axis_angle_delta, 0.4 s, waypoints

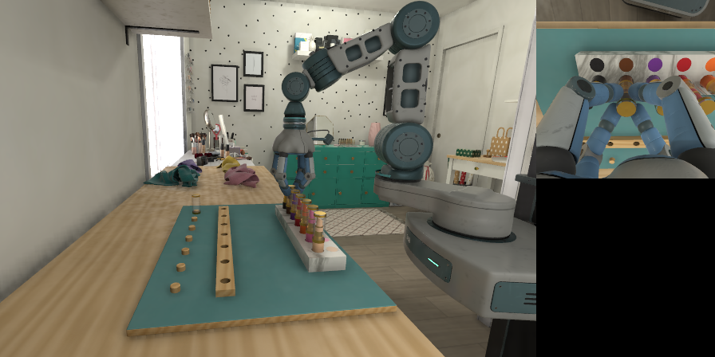R 438 -147 109, 0 1 -100, 54 84 1, 18, tips 0 -17 157, 18 0 157, 0 20 157, -19 0 157. Base. Camera 466 597 282, 5 -98 -20, -100 -5 2

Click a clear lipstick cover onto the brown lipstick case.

position: 0.0 0.1 0.6; gripper: 0.4; thumb: 0.0 0.9 -0.4; index: -1.4 0.0 -0.7; middle: 0.0 -1.5 -0.7; ring: 1.4 0.0 -0.7
base: 0.0 0.0 0.0
